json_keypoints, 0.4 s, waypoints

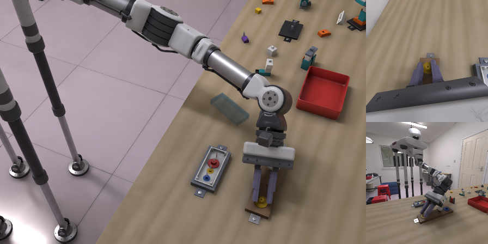R 802 -483 32, -13 -75 -65, -99 17 0, 21. Camera 613 -969 835, 1 67 -75, 100 -1 1
{"arm": {"points": [818.2, -393.4, 110.0, 822.2, -486.6, 31.9, 782.3, -479.7, 32.1]}}

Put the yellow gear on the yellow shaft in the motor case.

{"arm": {"points": [818.1, -393.5, 109.9, 812.1, -484.9, 31.7, 792.4, -481.4, 31.8]}}
